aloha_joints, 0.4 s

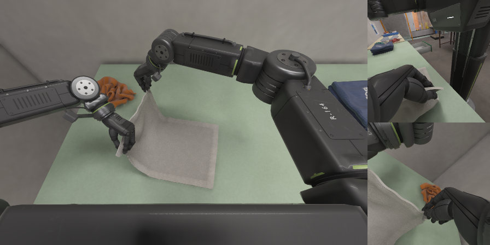R joints 86 6 -89 74 89 -52 -5, 535 142 1011, 0 0 -100, 31 95 0, 0, tips 13 43 103, 20 45 106, 3 40 105, -10 38 102, -23 40 91. L joints 83 66 -100 117 129 -74 -47, 301 192 976, -53 7 -85, 13 99 0, 1, tips 14 -29 106, 18 -44 106, 4 -42 106, -10 -38 103, -23 -40 92. Torso joints 756. Base. Head 0 57. Camera 124 2 1412, 54 0 -84, 0 -100 0
[1.441, 1.151, -1.740, 2.041, 2.247, -1.293, -0.827, 0.01, 0.014, -0.029, 0.106, 0.018, -0.044, 0.106, 0.004, -0.042, 0.106, -0.010, -0.038, 0.103, -0.023, -0.040, 0.092, 1.500, 0.108, -1.554, 1.296, 1.550, -0.916, -0.087, 0.00, 0.013, 0.043, 0.103, 0.020, 0.045, 0.106, 0.003, 0.040, 0.105, -0.010, 0.038, 0.102, -0.023, 0.040, 0.091, 0.756, 0.000, 0.000, 0.000, 0.000, 0.999]

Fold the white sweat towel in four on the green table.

[1.442, 1.147, -1.739, 2.042, 2.246, -1.290, -0.822, 0.00, 0.019, -0.071, 0.080, 0.015, -0.019, 0.093, 0.004, -0.029, 0.098, -0.010, -0.038, 0.102, -0.023, -0.040, 0.092, 1.500, 0.114, -1.553, 1.301, 1.551, -0.916, -0.089, 0.00, 0.018, 0.074, 0.081, 0.014, 0.019, 0.093, 0.005, 0.030, 0.098, -0.010, 0.038, 0.102, -0.023, 0.040, 0.091, 0.756, 0.000, 0.000, 0.000, 0.000, 0.999]
